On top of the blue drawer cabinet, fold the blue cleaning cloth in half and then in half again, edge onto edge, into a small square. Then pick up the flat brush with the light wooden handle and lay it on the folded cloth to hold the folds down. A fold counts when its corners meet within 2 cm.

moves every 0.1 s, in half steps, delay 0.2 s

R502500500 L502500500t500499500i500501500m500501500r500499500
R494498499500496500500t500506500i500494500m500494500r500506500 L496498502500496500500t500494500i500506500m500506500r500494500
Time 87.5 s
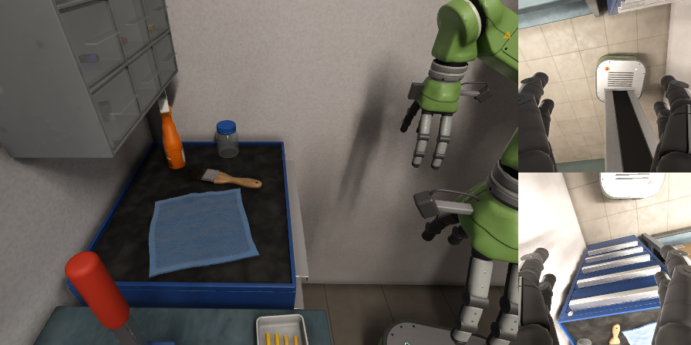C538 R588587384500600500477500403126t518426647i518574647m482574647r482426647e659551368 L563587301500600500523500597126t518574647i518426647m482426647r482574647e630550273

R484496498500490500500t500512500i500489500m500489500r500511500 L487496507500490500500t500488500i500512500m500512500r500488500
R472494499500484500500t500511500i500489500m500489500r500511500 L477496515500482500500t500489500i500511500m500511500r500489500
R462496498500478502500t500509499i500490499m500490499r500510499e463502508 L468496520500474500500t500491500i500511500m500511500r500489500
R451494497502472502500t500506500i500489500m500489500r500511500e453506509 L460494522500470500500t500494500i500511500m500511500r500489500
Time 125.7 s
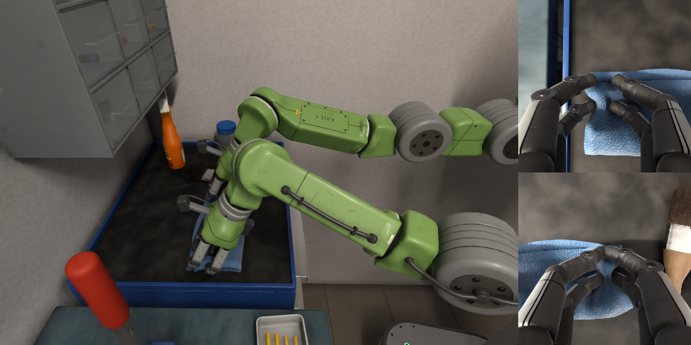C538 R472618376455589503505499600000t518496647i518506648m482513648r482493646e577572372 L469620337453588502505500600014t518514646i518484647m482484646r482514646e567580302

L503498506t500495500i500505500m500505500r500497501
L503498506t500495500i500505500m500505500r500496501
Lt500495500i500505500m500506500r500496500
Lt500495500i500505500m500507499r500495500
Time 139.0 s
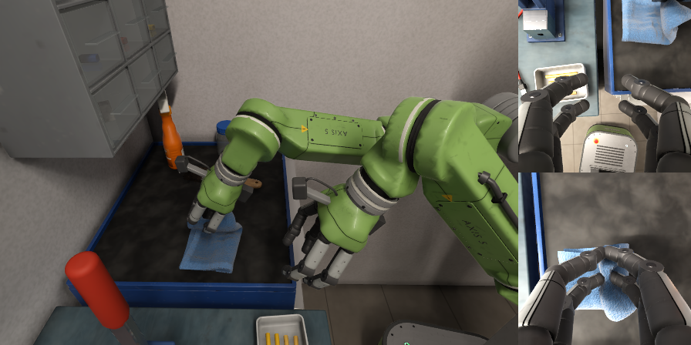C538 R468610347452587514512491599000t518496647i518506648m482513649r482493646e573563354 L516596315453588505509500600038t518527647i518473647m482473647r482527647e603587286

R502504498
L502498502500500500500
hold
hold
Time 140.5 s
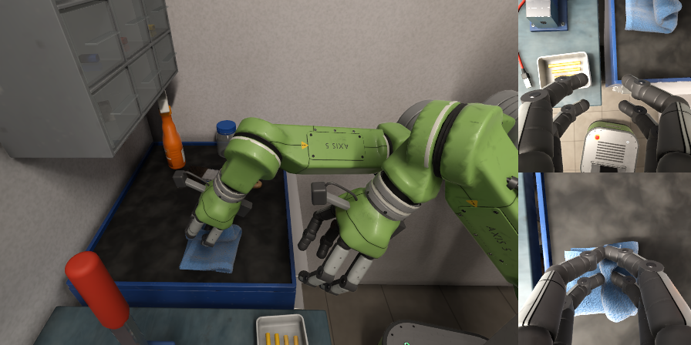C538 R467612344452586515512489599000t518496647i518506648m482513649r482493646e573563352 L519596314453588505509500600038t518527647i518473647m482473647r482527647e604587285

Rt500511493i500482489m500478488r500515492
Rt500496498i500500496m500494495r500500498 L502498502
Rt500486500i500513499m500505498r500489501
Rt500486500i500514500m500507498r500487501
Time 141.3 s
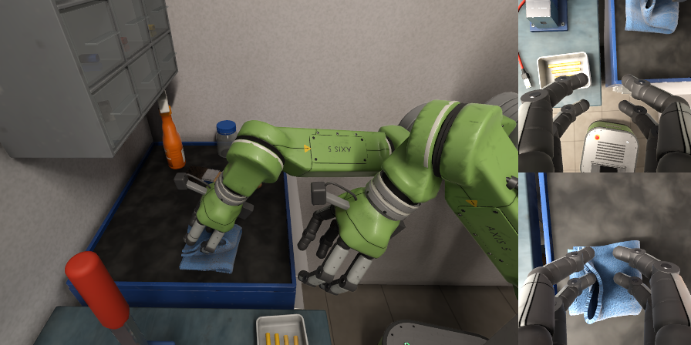C538 R468612344451586516512489599022t518481646i518519646m482521646r482478646e574564352 L519596314453588505509500600038t518527647i518473647m482473647r482527647e604587285

R501504494r500502500
R503508488
R502506480
R502496478
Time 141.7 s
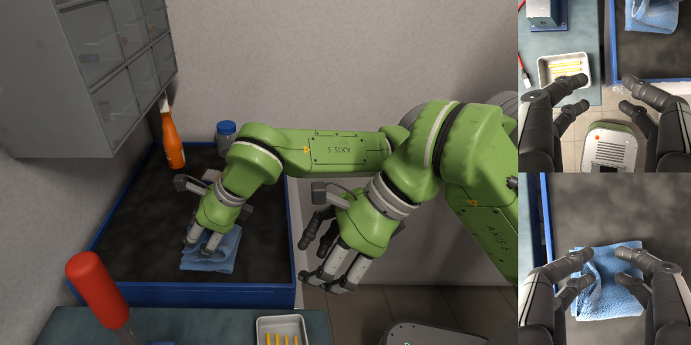C538 R467614342451586516512489599023t518480647i518520646m482520646r482480646e573564351 L519596314453588505509500600038t518527647i518473647m482473647r482527647e604587285

R502480482
R503466490
R504464496
R504472502t500497500i500503500m500503500r500497500
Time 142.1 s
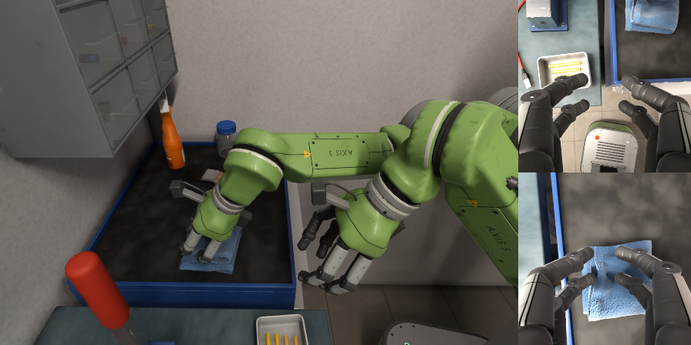C538 R467609338451586516513489599023t518480647i518520646m482520646r482480646e572560349 L519596314453588505509500600038t518527647i518473647m482473647r482527647e604587285

R502484520498502500500t500491500i500509500m500508500r500491500
R500492540498504502500t500486500i500514500m500514500r500486500
R501498564498504502500t500483500i500517500m500517500r500483500
R499498581496506502500
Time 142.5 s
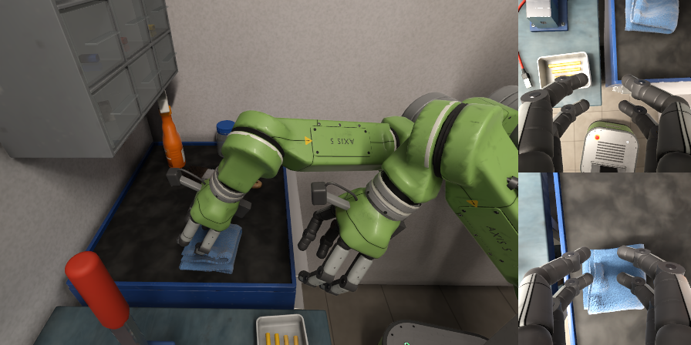C538 R467607342451586516514490599040t518472647i518527646m482527646r482472646e573559350 L519596314453588505509500600038t518527647i518473647m482473647r482527647e604587285

R496498595494506505500
R497498601495508507500
R497500605496508504500
R497500605496508504500
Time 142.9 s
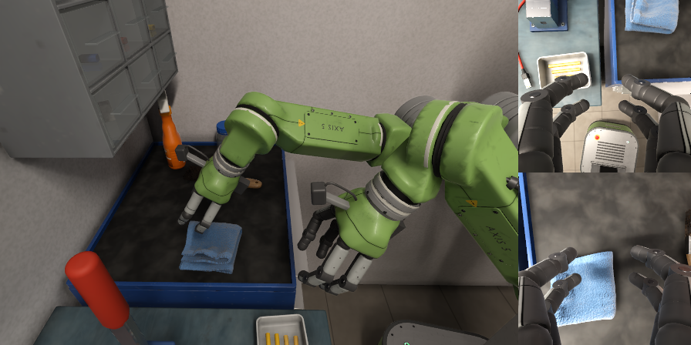C538 R466607360449585515519494598063t518460647i518539646m482539646r482461646e574565360 L519596314453588505509500600038t518527647i518473647m482473647r482527647e604587285

R495504605496506504500
R497514603496506504500m500500501
R497518601496506504500
R497522597498506502500
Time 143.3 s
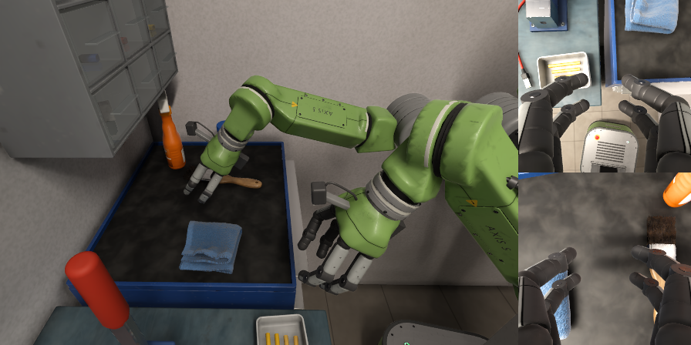C538 R464608382448584515523497597063t518460647i518539646m482540646r482460646e574567371 L519596314453588505509500600038t518527647i518473647m482473647r482527647e604587285

R497520587498504502500
R498518573498504502500
R500512552
R500506536500502502500
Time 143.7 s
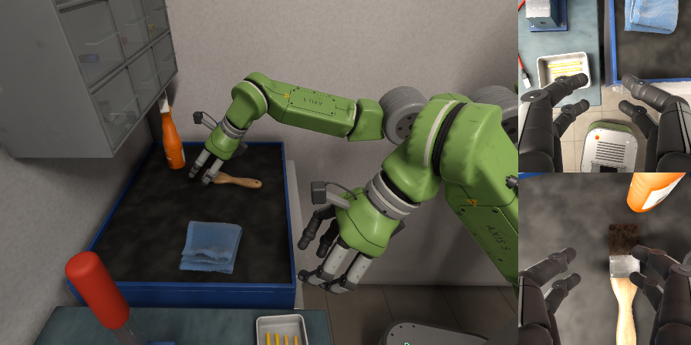C538 R463613401447583515527499596063t518460647i518539646m482540647r482460646e573567380 L519596314453588504509500600038t518527647i518473647m482473647r482527647e604587285

R502504518
R505500506
hold
hold
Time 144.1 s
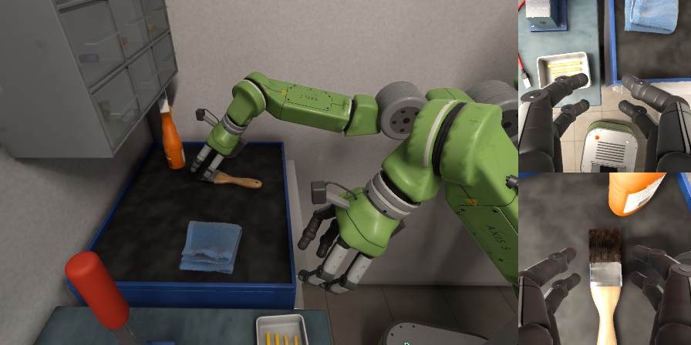C538 R463614406447583516528500596063t518460647i518539646m482540647r482460646e573566383 L519596314453588504509500600038t518527647i518473647m482473647r482527647e604587285

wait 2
R502498498
hold
R504498498
hold
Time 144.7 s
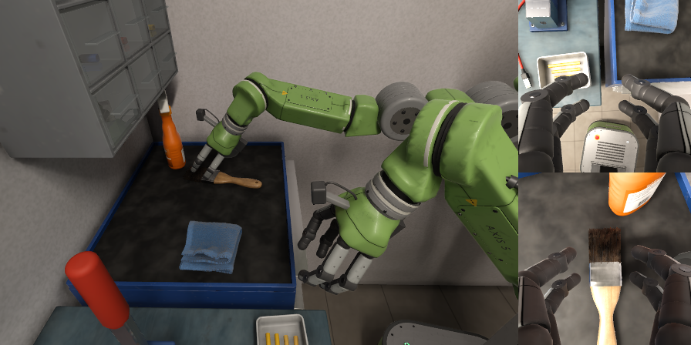C538 R462614406447583516528499596063t518460647i518539646m482540647r482460646e572566383 L519596314453588504509500600038t518527647i518473647m482473647r482527647e604587285

hold
hold
L485502508
L466508516500500498500
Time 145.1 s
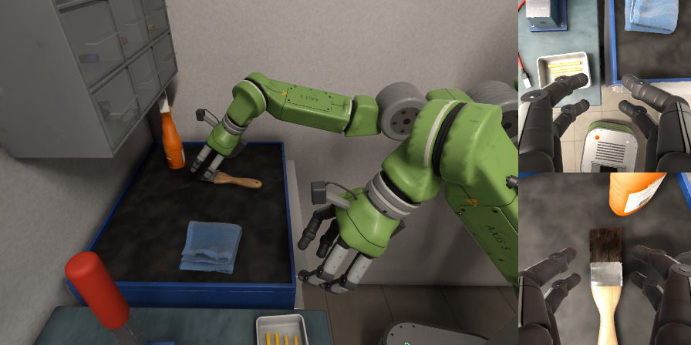C538 R463614405446583516528499596063t518460647i518539646m482540647r482460646e573566383 L519596314453588504509500600038t518527647i518473647m482473647r482527647e604587285

L445514526500502496500
L429516534500502496500
L418518539500502496500
L414518542500502496500
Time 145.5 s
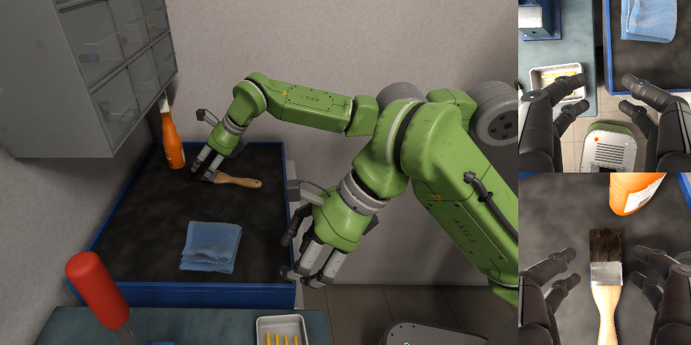C538 R463614405446583516528499596063t518460647i518539646m482540647r482460646e573566383 L508599320456590504510500599038t518527647i518473647m482473647r482527647e595585289

L416518539500502496500
L424516537502502496500
L433516531
L443514526500500500500
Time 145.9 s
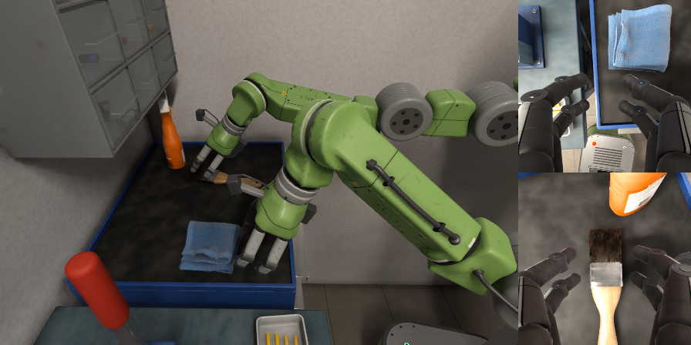C538 R462614406446583516528499596063t518460647i518539646m482540647r482460646e573567383 L491603328460592504511501599038t518527647i518473647m482473647r482527647e579579296

L446514524500500500500
L447514526
R504498498 L447516526502502500500
L448516524
